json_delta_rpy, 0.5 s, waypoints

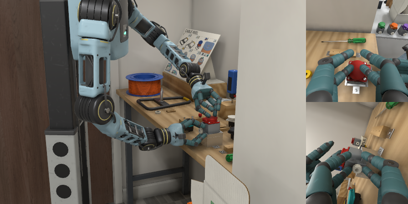R 394 27 66, 92 40 0, 12 -27 -96, 18, tips 19 -18 131, 19 16 130, -19 19 131, -19 -19 131. L 440 60 136, 38 -73 -57, -88 -47 0, 11, tips 19 14 131, 19 -14 131, -19 -14 131, -19 14 131. Base. Camera 293 -1351 575, -6 96 -28, 100 6 -1

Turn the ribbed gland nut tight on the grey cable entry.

{"right": {"position": {"x": -7.4, "y": 15.5, "z": 12.8}, "rotation": {"roll": -70.7, "pitch": -22.1, "yaw": 15.9}, "grip": 0.23, "thumb": {"thumb_x": 0.0, "thumb_y": -2.2, "thumb_z": 0.4}, "index": {"index_x": 0.0, "index_y": 4.6, "index_z": 0.6}, "middle": {"middle_x": 0.0, "middle_y": 2.6, "middle_z": 0.1}, "ring": {"ring_x": 0.0, "ring_y": -3.0, "ring_z": 1.0}}, "left": {"position": {"x": -0.3, "y": 0.5, "z": -5.5}, "rotation": {"roll": 0.3, "pitch": 0.0, "yaw": 0.0}, "grip": 0.11, "thumb": {"thumb_x": -0.3, "thumb_y": 0.4, "thumb_z": -0.5}, "index": {"index_x": 0.0, "index_y": 0.1, "index_z": -0.1}, "middle": {"middle_x": 0.0, "middle_y": 1.0, "middle_z": 1.0}, "ring": {"ring_x": 0.0, "ring_y": 4.9, "ring_z": 2.0}}, "base": {"forward": 0.0, "left": 0.1, "turn_left": 0.0}}
